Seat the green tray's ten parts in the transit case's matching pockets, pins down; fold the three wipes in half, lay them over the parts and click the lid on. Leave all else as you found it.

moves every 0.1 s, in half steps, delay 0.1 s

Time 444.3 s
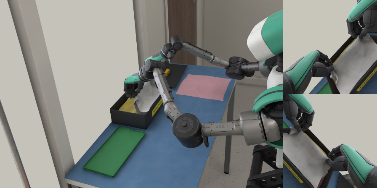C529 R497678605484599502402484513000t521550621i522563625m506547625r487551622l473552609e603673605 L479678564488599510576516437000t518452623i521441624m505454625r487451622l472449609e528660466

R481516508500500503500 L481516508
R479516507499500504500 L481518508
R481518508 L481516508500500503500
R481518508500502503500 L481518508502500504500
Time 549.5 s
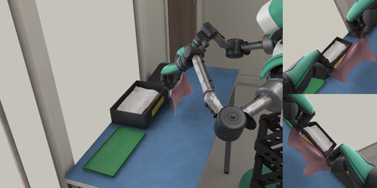C529 R536668601492600501401492513000t514546622i519557625m504554624r488551621l472554609e613667653 L520668560493600506578509438000t512455621i521456624m502452626r487453622l472451609e562657468

R459502465 L459504465
R458502472 L458504470
R460506486 L460504484
R461506498500500503500 L458504495
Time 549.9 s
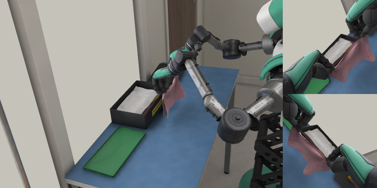C529 R527669594492600502401492513000t514546622i519557625m504554624r488551621l472554609e606665646 L511669553493600506578509438000t512455621i521456624m502452626r487453622l472451609e565656464

R461506505 L459506506500500503500
R460506509499500504500 L460506509
R461508510 L461506510
R463508509 L461506510503500502500
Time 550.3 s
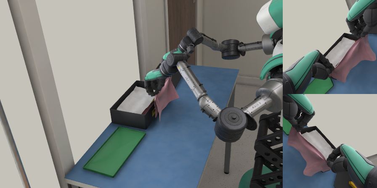C529 R519671596491600502401491513000t514546622i519557625m504554624r488551621l472554609e604664643 L502671555493600506578510438000t512455621i521456624m502452626r487453622l472451609e563657467

R464506510500500503500 L464506510e491500515
R466506511 L466508511
R469508511499500504500 L467506513500500503500
R470508512 L469508514502500504500
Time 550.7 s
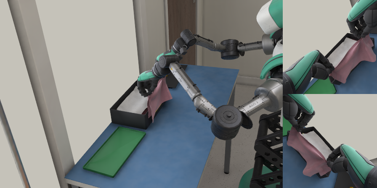C529 R511672598490599502401490513000t514546622i519557625m504554624r488551621l472554609e603663641 L495672557492599507578511438000t512455621i521456624m502452626r487453622l472451609e560658471

R469508514500500503500 L470508512
R469506514502500504500 L470508512502498504500
R470508512 L469506514
R470508512499500504500 L469508514502500504500
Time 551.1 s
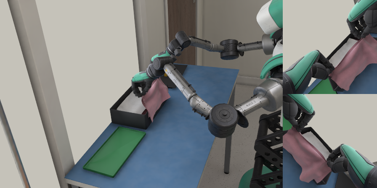C529 R505674601488599502402487513000t514546622i519557625m504554624r488551621l472554609e602662639 L488674560490599508578513439000t512455621i521456624m502452626r487453622l472451609e558659476

R469508514 L469506514
R469508514500500503500e494490495 L470508512
R471508511502500504500e495490494 L471508511503500502500
R474512510e496494492 L473510509
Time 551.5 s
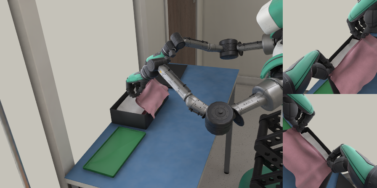C529 R498676604486599502402486512000t514546622i519557625m504554624r488551621l472554609e600661637 L482676563489599509578515439000t512455621i521456624m502452626r487453622l472451609e556660481

R477512510499500504500 L477510510502500504500
R480516510 L480516510
R480516510500502503500 L480518510
R479516507500500503500 L480516510503500502500
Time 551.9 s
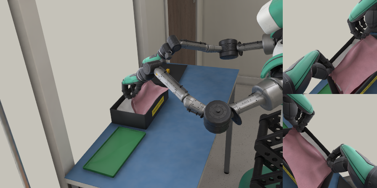C529 R493679606484599502402484513000t514546622i519557625m504554624r488551621l472554609e600660636 L477679565487599510577517439000t512455621i521456624m502452626r487453622l472451609e555661484

R479516507500500503500 L479516507
R481518508500500503500 L481516508
R481516508502500504500 L481516508500500503500
R483516509 L481516508
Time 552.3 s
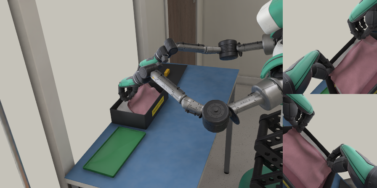C529 R489683607483598502402482513000t514546622i519557625m504554624r488551621l472554609e599660633 L472683566486598512577518439000t512455621i521456624m502452626r487453622l472451609e555662487

R482516506500500503500 L484516508500500503500
R485516506 L485514506
R485516506 L485514506503500502500
R485516506500500503500 L485514506
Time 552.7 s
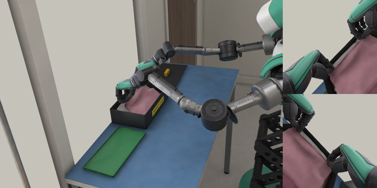C529 R486686609481598503403481512000t514546622i519557625m504554624r488551621l472554609e598660631 L469686568485598512577519439000t512455621i521456624m502452626r487453622l472451609e554663490

R486514505 L486514505
R489512504 L488512506500500503500
R492508504499500502500 L492508504
R494504501e499494502 L496506502
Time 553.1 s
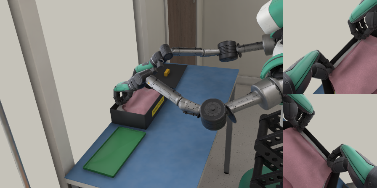C529 R483689610480598503403480512000t514546622i519557625m504554624r488551621l472554609e597660629 L466689569484598513576521439000t512455621i521456624m502452626r487453622l472451609e554663493

L497502500
hold
R502500501
hold
